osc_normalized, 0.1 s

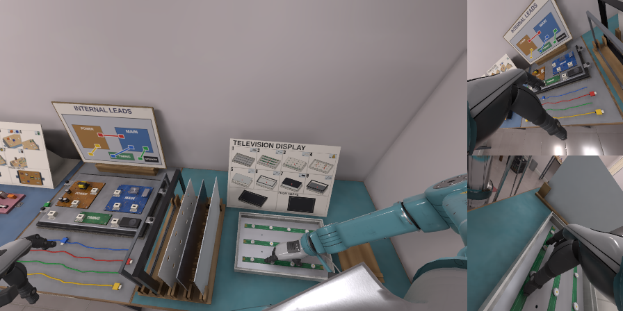R 238 -261 18, 0 0 -100, 44 90 0, 69, tips 15 -12 123, 15 101 125, 6 43 74. L 375 347 246, 0 0 -100, -100 0 0, 96, tips 15 12 123, 21 -106 124, 4 -106 125. Base. Head -20 45. Camera 96 -28 751, 67 -25 -70, -35 -94 0

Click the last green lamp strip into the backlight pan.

[0.000, -0.003, -0.025, 0.000, 0.000, 0.000, -0.45, 0.000, 0.000, 0.000, -0.004, 0.007, -0.006, 0.000, 0.000, 0.000, 0.000, 0.000, 0.000, 0.000, 0.000, 0.000, -1.00, 0.000, 0.000, 0.000, 0.000, 0.000, 0.000, 0.000, 0.000, 0.000, 0.000, 0.000, 0.000, 0.000, 0.000]
